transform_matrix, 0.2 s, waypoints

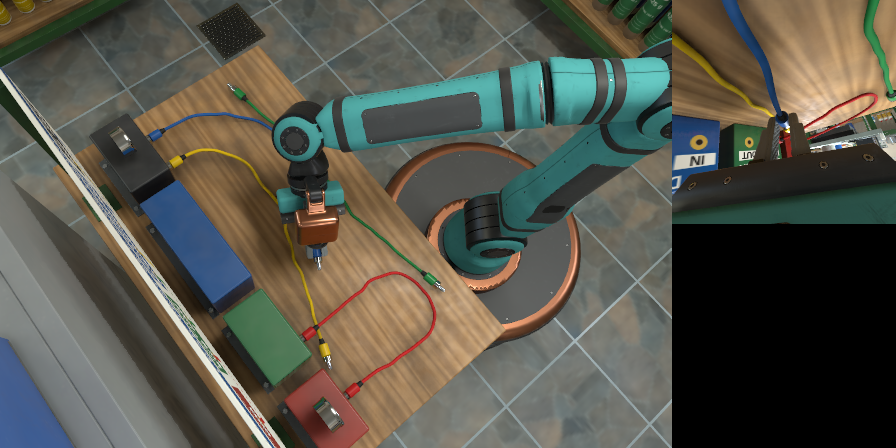R 465 -230 46, 41 56 -72, -80 60 1, 15. Camera 694 -75 990, -29 -16 -94, -67 74 8
matrix: -0.437 -0.801 0.409 0.465 -0.574 0.598 0.559 -0.230 -0.693 0.010 -0.721 0.046; gripper: 0.015

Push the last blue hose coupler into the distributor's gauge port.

matrix: -0.540 -0.666 0.514 0.467 -0.480 0.746 0.462 -0.262 -0.691 0.003 -0.723 0.071; gripper: 0.000
